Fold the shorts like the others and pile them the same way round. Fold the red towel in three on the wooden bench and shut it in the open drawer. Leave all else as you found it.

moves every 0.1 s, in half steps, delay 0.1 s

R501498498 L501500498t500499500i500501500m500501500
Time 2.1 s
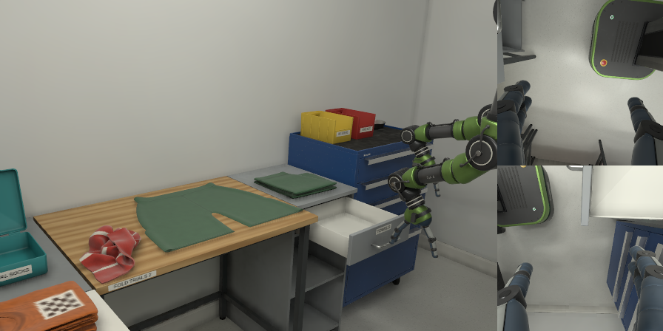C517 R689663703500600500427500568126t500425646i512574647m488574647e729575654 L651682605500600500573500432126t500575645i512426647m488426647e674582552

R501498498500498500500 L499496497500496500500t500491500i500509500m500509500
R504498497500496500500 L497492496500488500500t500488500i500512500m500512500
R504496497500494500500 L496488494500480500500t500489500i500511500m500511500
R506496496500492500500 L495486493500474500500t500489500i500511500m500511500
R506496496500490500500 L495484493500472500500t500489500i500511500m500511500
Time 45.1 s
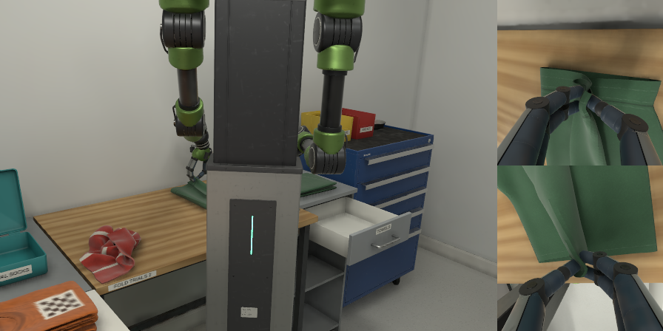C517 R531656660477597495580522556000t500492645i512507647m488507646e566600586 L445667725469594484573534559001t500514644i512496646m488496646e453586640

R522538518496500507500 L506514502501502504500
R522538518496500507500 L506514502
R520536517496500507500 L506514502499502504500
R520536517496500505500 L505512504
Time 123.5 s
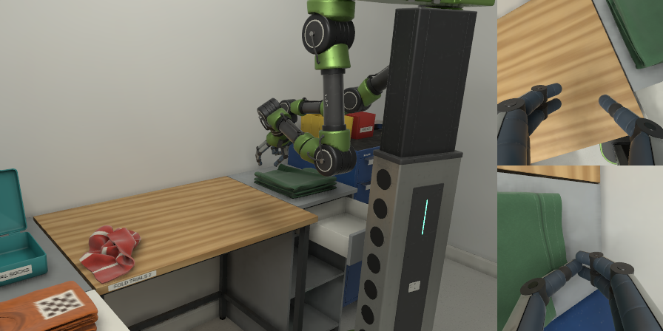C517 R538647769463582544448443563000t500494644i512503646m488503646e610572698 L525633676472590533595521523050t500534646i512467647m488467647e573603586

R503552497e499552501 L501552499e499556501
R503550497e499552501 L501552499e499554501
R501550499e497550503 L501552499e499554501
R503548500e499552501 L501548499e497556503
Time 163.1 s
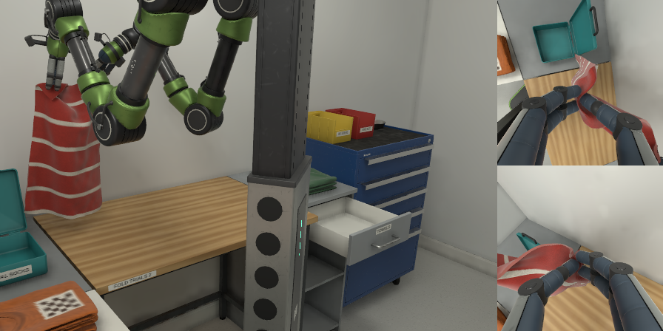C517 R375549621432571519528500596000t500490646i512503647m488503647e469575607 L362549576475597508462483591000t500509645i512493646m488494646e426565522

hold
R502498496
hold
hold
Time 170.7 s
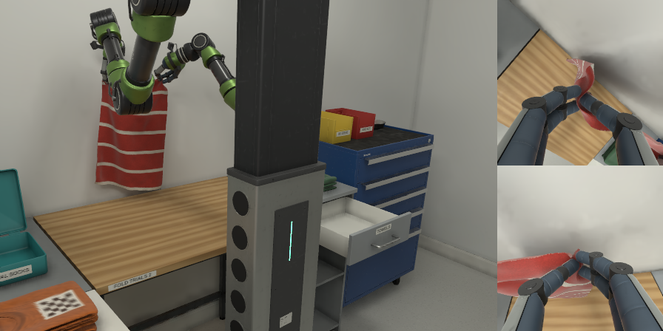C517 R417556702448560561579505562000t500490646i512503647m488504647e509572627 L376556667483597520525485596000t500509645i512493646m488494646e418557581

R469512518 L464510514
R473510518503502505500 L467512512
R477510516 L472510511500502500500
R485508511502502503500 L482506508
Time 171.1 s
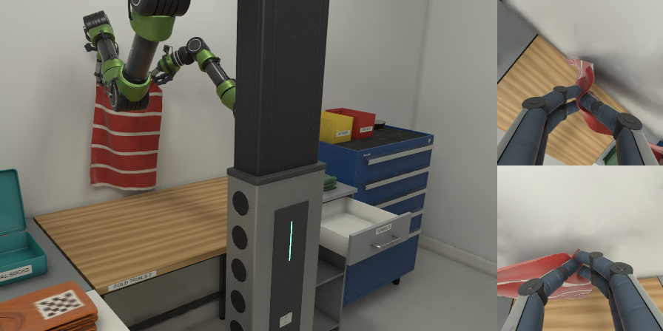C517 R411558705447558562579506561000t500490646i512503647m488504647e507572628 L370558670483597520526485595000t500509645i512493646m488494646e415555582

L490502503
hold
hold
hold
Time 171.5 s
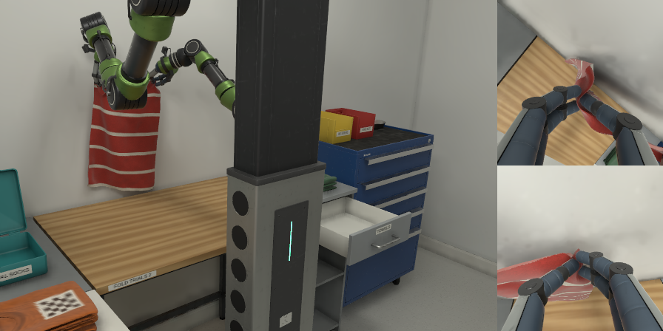C517 R410559706447557563579507561000t500490646i512503647m488504647e507572629 L368558671484597520527485595000t500509645i512493646m488494646e414554583

hold
hold
hold
R503496498
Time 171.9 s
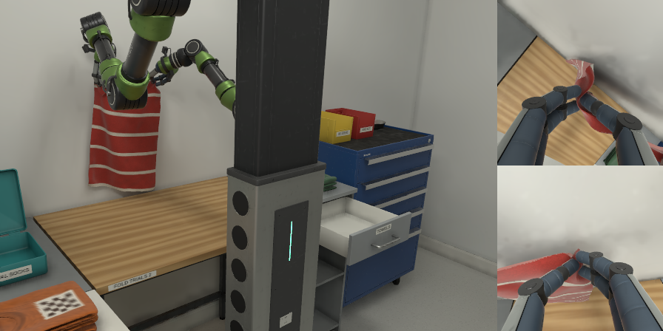C517 R410559706447557563579507561000t500490646i512503647m488504647e507572629 L368558671483597520527485595000t500509645i512493646m488494646e414554583

R503496498
hold
hold
hold
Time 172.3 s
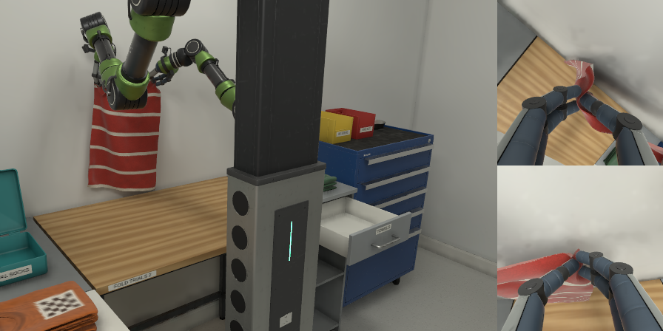C517 R411558706447557563579507561000t500490646i512503647m488504647e507572629 L368558671483597520527485595000t500509645i512493646m488494646e415554583

hold
hold
hold
hold
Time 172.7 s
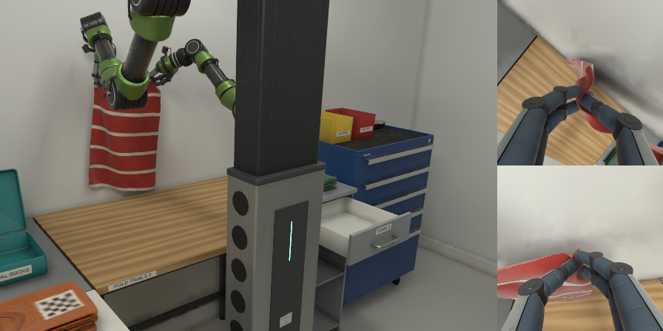C517 R411558706447557563579507561000t500490646i512503647m488504647e507572629 L368558671483597520527485595000t500509645i512493646m488494646e415554583

hold
hold
hold
hold
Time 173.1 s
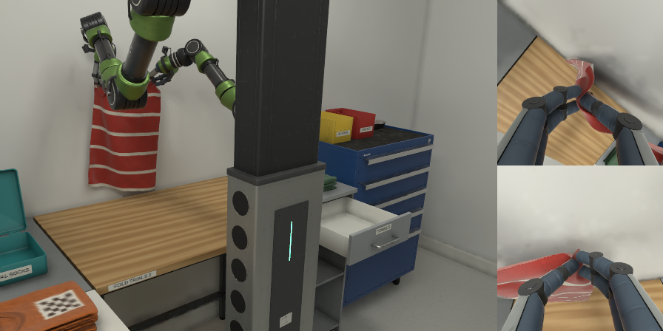C517 R411558706447557563579507561000t500490646i512503647m488504647e507572629 L368558671483597520527485595000t500509645i512493646m488494646e415554583

hold
hold
hold
hold
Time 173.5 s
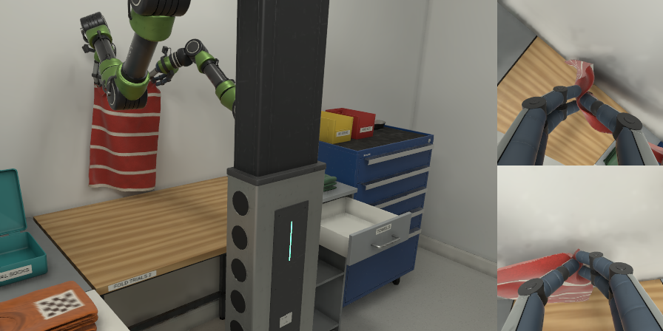C517 R411558706447557563579507561000t500490646i512503647m488504647e507572629 L368558671483597520527485595000t500509645i512493646m488494646e415554583

hold
hold
hold
hold
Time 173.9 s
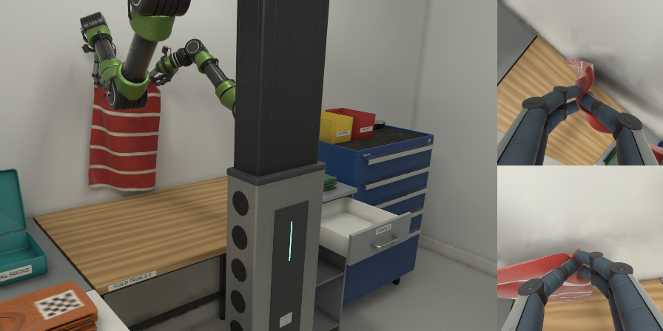C517 R411558706447557563579507561000t500490646i512503647m488504647e507572629 L368558671483597520527485595000t500509645i512493646m488494646e415554583

hold
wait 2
L501500497
R501506497 L501510497
R501512497 L503522498
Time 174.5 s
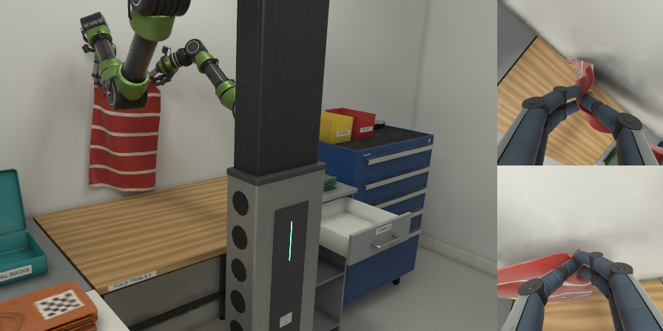C517 R411558706447557563579507561000t500490646i512503647m488504647e507572629 L368558671483597520527485595000t500509645i512493646m488494646e415554583

R502520495 L503530498500498500500
R503522494 L505534497
R503524494 L504536495
R503524494 L506540494499498498500
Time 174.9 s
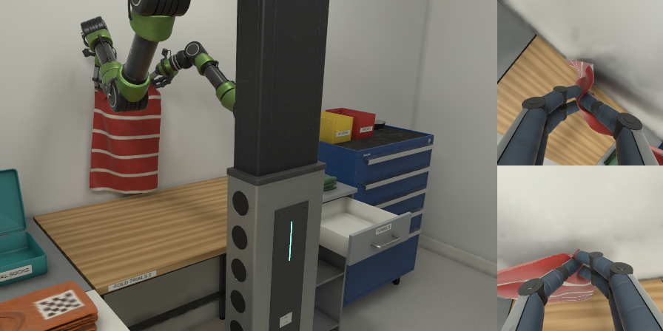C517 R411562705447557563579507561000t500490646i512503647m488504647e509572627 L369563671483597520526485595000t500509645i512493646m488494646e416556581

R505524493498500501500 L506540494
R504526491 L506540494
R506528490 L506540494500498500500
R506528490 L507540492
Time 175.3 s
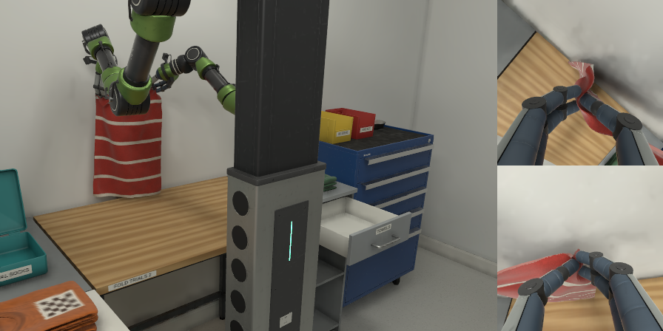C517 R411565705447557562579507561000t500490646i512503647m488504647e510573626 L369569670484597519525485596000t500509645i512493646m488494646e417558579

R507530489 L507540492499498498500
R509530488 L508540491
R509532488 L508542491
R511532487 L510540490
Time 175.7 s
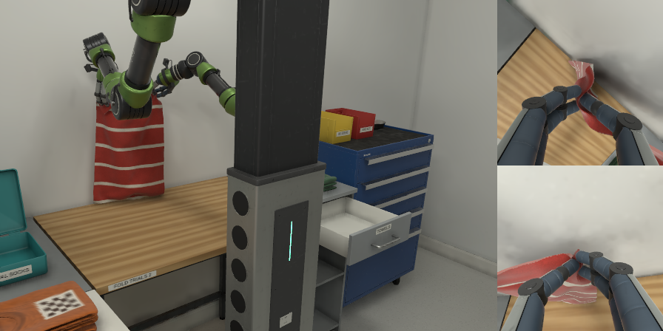C517 R412571703447558562579507561000t500490646i512503647m488504647e513575623 L370577669485597518524486596000t500509645i512493646m488494646e419561576

R512536484499500498500 L511540487
R515538482 L513540483
R518538478497500499500 L514538480
R520540475497500499500 L518540478498500501500
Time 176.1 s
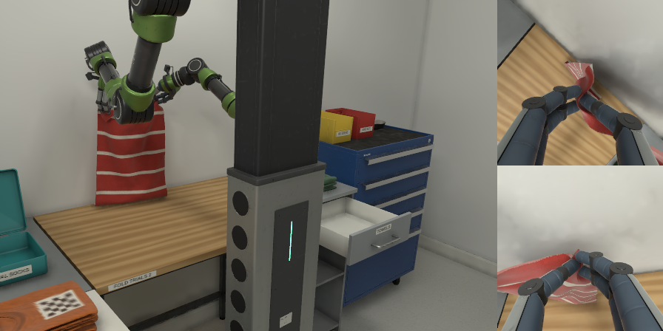C517 R413577701447558562579507561000t500490646i512503647m488504647e515576620 L371583668485597518524486596000t500509645i512493646m488494646e421563574

R524542473 L518540476
R524542473499500498500 L520540475
R524544470498500497500 L522540474499500498500
R525544467 L523540471
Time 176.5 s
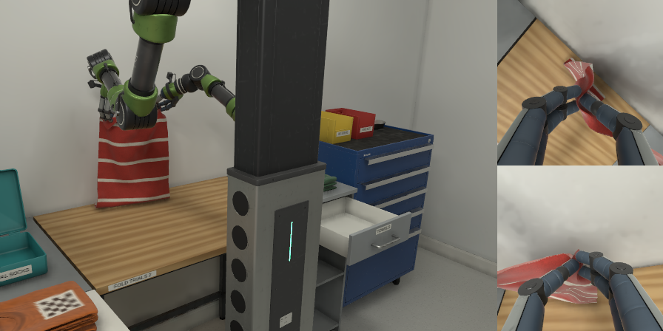C517 R417584697448559561579507560000t500490646i512503647m488504647e521578615 L375591664484597517524487596000t500509645i512493646m488494646e425567568

R527544466 L523540471
R527544466497500499500 L524542470
R528544468497500499500 L524540470
R528544468496500498500 L524540470
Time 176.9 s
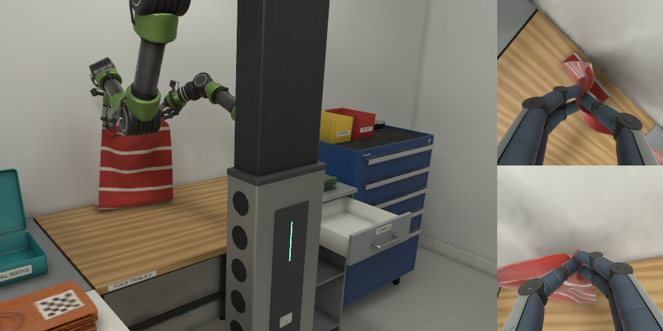C517 R421592692448561560579507561000t500490646i512503647m488504647e526579610 L378598660485597517524487596000t500509645i512493646m488494646e429571563

R528544468 L524542470
R525544467496502498500 L523542471
R527544466 L524542470
R527542466496500498500 L523542468499500498500
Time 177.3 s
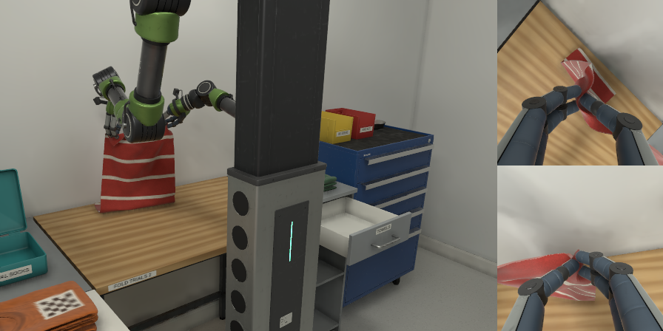C517 R425599687449563559580507560000t500490646i512503647m488504647e531580605 L382605655485597517524487596000t500509645i512493646m488494646e433574557

R530544467496500498500 L525542467
R527542466496500498500 L527544466
R529544465496500498500 L527542466
R529544465498500497500 L529542465498500501500
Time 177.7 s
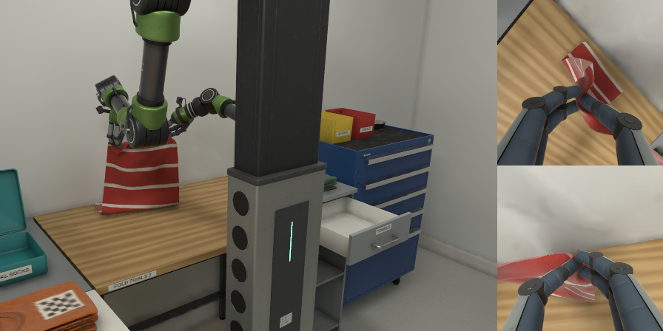C517 R430606682450564558580507560000t500490646i512503647m488504647e536580601 L386612650486598516524487596000t500509645i512493646m488494646e437576552

R529544465498500497500 L529542465
R530544464496500498500 L529542465
R530542464496500498500 L529542465499500498500
R530542464496500498500 L530542464
